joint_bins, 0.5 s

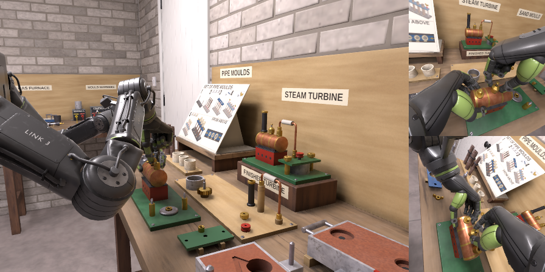R joints 51 17 -49 110 45 -89 19, 458 13 977, 1 0 -100, 70 72 1, 5, tips 15 33 125, 16 62 126, 7 45 70, -9 41 62, -22 40 56. L joints 25 38 -36 121 40 -58 68, 458 56 939, 1 -69 -72, -100 -1 0, 44, tips 15 -16 124, 21 -74 125, 4 -75 125, -13 -69 122, -27 -71 109. Torso joints 440. Camera 252 -819 1196, 40 90 -18, 91 -41 -1

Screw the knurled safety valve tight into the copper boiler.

128 128 128 128 128 128 128 19 116 125 129 138 131 129 128 128 128 128 128 128 128 128 128 128 128 128 128 128 128 128 76 128 128 128 128 128 128 128 128 128 128 128 128 128 128 128 128
